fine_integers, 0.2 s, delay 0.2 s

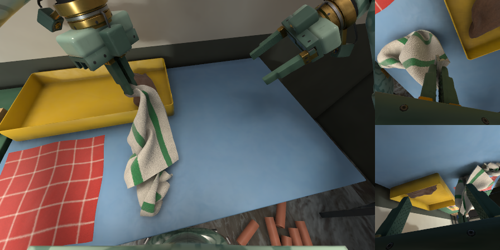R 530 -181 994, -3 68 -74, -100 -5 0, 90. L 458 125 989, -9 -17 -98, 88 -47 0, 6. Base. Camera 211 0 1203, 57 0 -82, 0 -100 0
53043,-18071,99367,-18343,17547,7174,8988,45838,12529,98876,25977,15554,-2486,586,0,0,0

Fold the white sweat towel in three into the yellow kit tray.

53035,-17185,99275,-18027,17395,7412,8989,46483,8286,106928,24202,15146,-4631,424,7,-21,1
